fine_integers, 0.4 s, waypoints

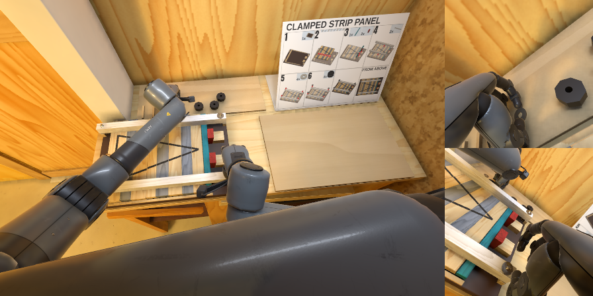R 322 -78 105, 0 1 -100, 99 -13 0, 19, tips 17 22 108, 26 71 109, 6 43 74, -13 40 66. L 660 53 8, 1 -1 -100, -100 7 -1, 8, tips 17 -28 107, 25 -61 109, 6 -44 70, -13 -40 62. Base. Head -12 63. Camera 111 -13 679, 44 -9 -89, -21 -98 0
32158,-7850,10516,-23592,-20638,-172,1897,1711,2184,10773,2619,7128,10917,560,4334,7445,-1311,4019,6625,65953,5347,802,21443,-22907,181,757,1729,-2838,10748,2520,-6080,10900,560,-4409,7046,-1320,-4028,6245,0,0,0,-2088,11024

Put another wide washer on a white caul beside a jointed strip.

32222,-7836,10476,-23590,-20636,-161,1905,1720,2177,10774,2566,7063,10914,560,4368,7407,-1316,4025,6629,65955,5343,1153,21452,-22897,154,0,1815,-3126,10645,2516,-5685,10705,560,-4410,6696,-1321,-4028,5895,1,-4,1,-2111,10995
